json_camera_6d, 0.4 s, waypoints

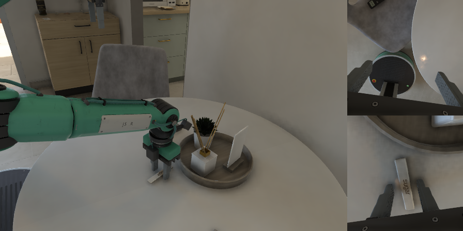R -41 173 736, -5 84 54, 73 40 -56, 40. L -292 -358 897, -5 84 54, 50 49 -72, 110. Camera 1308, 5 -84 -54
{"right": {"position": [-0.041, 0.173, 0.736], "rotation": [0.681, -0.366, 0.634, 0.730, 0.398, -0.555], "gripper": 0.040}, "left": {"position": [-0.292, -0.358, 0.897], "rotation": [0.866, -0.230, 0.445, 0.498, 0.488, -0.717], "gripper": 0.110}}

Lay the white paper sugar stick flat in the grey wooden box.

{"right": {"position": [-0.041, 0.175, 0.737], "rotation": [0.689, -0.364, 0.627, 0.724, 0.401, -0.562], "gripper": 0.040}, "left": {"position": [-0.293, -0.359, 0.897], "rotation": [0.866, -0.231, 0.444, 0.498, 0.487, -0.718], "gripper": 0.110}}
